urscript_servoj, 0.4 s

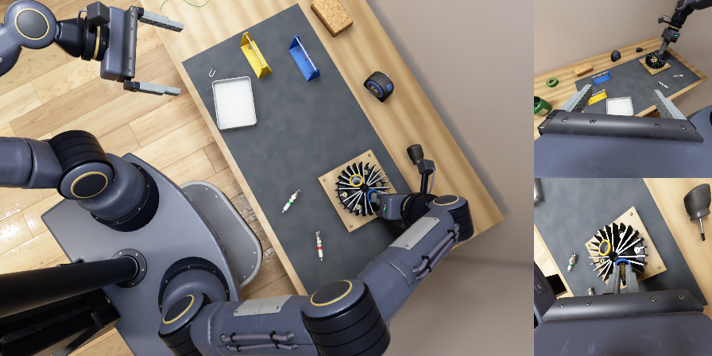R joints 2 42 -13 77 12 67 110, 536 -231 86, -7 39 -92, 80 -53 -29, 9. L joints 0 -33 -10 129 26 45 107, 336 216 319, 68 -49 -54, -63 -77 -9, 110. Torso joints 491. Base. Camera 274 -144 990, 9 12 -99, 79 -61 0
servoj([0.0349, 0.7304, -0.2238, 1.3431, 0.2009, 1.1712, 1.9155]) # right
rq_move(234) # right
servoj([0.0043, -0.5778, -0.1681, 2.2482, 0.4506, 0.7901, 1.8759]) # left
rq_move(0) # left
set_torso([0.491])
set_base([0.000, 0.000, 0.0000])

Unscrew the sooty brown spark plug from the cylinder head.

servoj([0.1778, 0.7214, 0.0064, 1.3390, 0.0513, 1.1679, 1.0227]) # right
rq_move(255) # right
